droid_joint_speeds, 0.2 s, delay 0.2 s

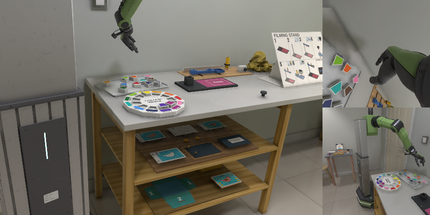R joints -48 82 92 -37 66, 322 -644 174, -13 -58 -80, 98 -17 -4, 28, tips 15 17 124, 15 77 126, 7 44 74, -10 41 65. Torso joints 847. Base. Camera -967 233 488, 71 -60 -38, -63 -78 6

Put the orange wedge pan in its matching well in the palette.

[-0.07, 0.08, 0.01, 0.00, 0.10, 0.72, 0.000, 0.000, 0.000, 0.000, 0.000, 0.000, 0.000, 0.000, 0.000, 0.000, 0.000, 0.000, -0.042, 0.000, 0.000, 0.00]
